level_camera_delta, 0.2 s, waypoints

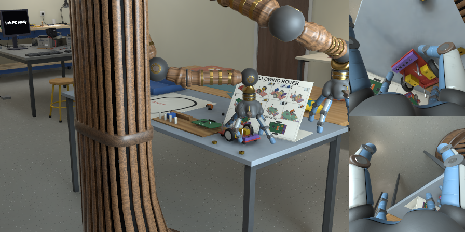R 627 500 1663, 0 100 0, -64 0 77, 195, tips 0 -110 179, 109 0 179, 0 109 179, -109 0 179. L 342 648 1967, 4 100 7, -80 7 -59, 111, tips 0 54 179, 146 0 157, 0 -77 180, -144 0 159. Base. Camera 1467, 0 27 96, 100 1 0

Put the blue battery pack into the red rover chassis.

R500500500500500500500 L499479500500500500499t500501500i500500500m500502499r498500499 B500500500
